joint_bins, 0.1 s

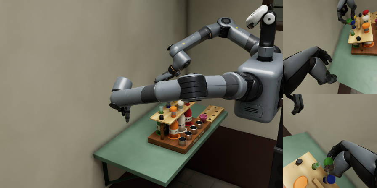R joints 109 41 -94 95 -103 57 -110, 538 87 266, 2 0 -100, 96 28 2, 25, tips 16 26 123, 25 68 125, 6 68 125, -14 43 56. L joints 104 101 -123 91 -36 46 118, 550 380 266, 0 0 -100, -72 69 0, 45, tips 17 -16 124, 26 -78 125, 6 -77 124, -13 -40 66. Torso joints 707. Base. Camera -300 1356 960, 56 -72 -41, -81 -59 -5

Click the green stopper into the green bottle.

127 124 127 127 125 127 132 27 128 128 128 128 128 128 128 128 128 128 128 128 128 128 128 128 128 128 128 120 128 128 128 128 128 128 128 128 128 128 128 128 128 128 128 128
